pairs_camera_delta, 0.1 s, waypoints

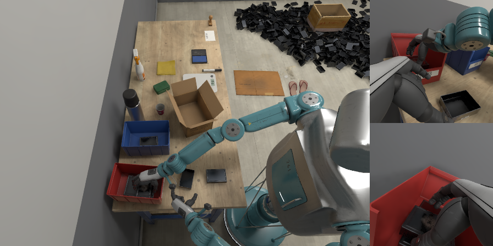R -192 311 1032, -28 77 57, -96 -24 -15, 73, tips 15 -1 124, 20 87 126, 5 88 125. L -4 318 991, 16 -29 94, 98 19 -10, 62, tips 16 6 124, 15 -100 125, 6 -43 74. Camera 1103, -1 -53 -85

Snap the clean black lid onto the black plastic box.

R: position x=+0 y=+0 z=+0 grip=+7 thumb thumb_x=+0 thumb_y=+0 thumb_z=+0 index index_x=+1 index_y=+7 index_z=+0 middle middle_x=+0 middle_y=+6 middle_z=+0 | L: position x=+0 y=+0 z=+0 rotation rx=-0.1 ry=+0.1 rz=+0.0 grip=+1 thumb thumb_x=+0 thumb_y=+1 thumb_z=+0 index index_x=+0 index_y=-1 index_z=+0 middle middle_x=+0 middle_y=+0 middle_z=-1
